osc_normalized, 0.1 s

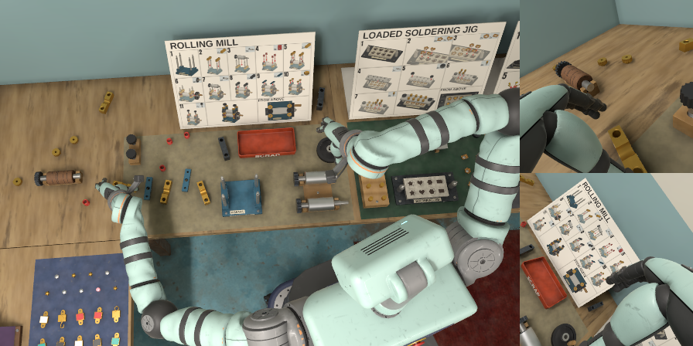R 404 -35 381, 0 0 -100, 100 0 0, 81, tips 13 -10 103, 18 89 104, 3 90 105. L 627 493 51, 38 -27 -88, -58 -82 0, 81, tips 13 10 103, 18 -89 104, 3 -90 105. Base. Camera 97 266 1364, 30 -12 -95, -37 -93 1

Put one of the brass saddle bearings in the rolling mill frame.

[0.000, 0.000, 0.000, 0.000, 0.000, 0.000, -1.00, 0.000, 0.000, 0.000, 0.000, 0.000, 0.000, 0.000, 0.000, 0.000, 0.010, -0.009, -0.057, 0.000, 0.000, 0.000, -1.00, 0.000, 0.000, 0.000, 0.000, 0.000, 0.000, 0.000, 0.000, 0.000, 0.000, 0.000, 0.000]
